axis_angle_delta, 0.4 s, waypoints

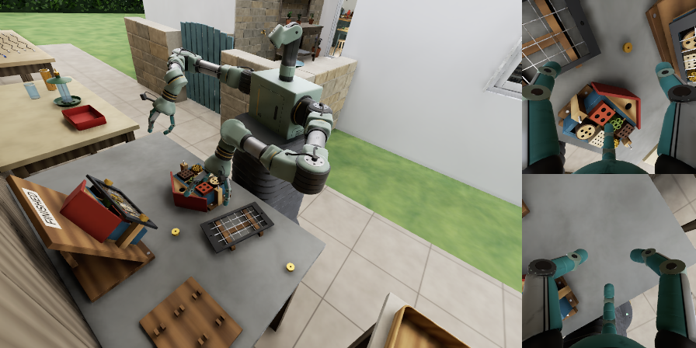R 496 -307 174, 46 -10 -88, -73 -61 -31, 70, tips 0 -43 147, 37 22 147, -37 22 147. L 500 143 140, 40 -6 -91, 91 5 40, 142, tips 0 79 147, 70 -41 147, -70 -41 147. Base. Camera 797 693 738, -56 -54 -63, -76 64 11

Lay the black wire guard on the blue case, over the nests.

right position: 0.0 0.0 0.0; rotation: -0.86 0.51 -0.02 0.1; gripper: 7.1; thumb: 0.0 0.0 0.0; index: 0.1 0.0 0.0; middle: 0.0 0.0 0.0
left position: -3.0 10.1 -3.4; rotation: 0.58 0.67 -0.46 12.4; thumb: 0.0 0.2 0.0; index: 0.1 -0.1 0.0; middle: -0.1 -0.1 0.0
base: 0.0 0.0 0.0
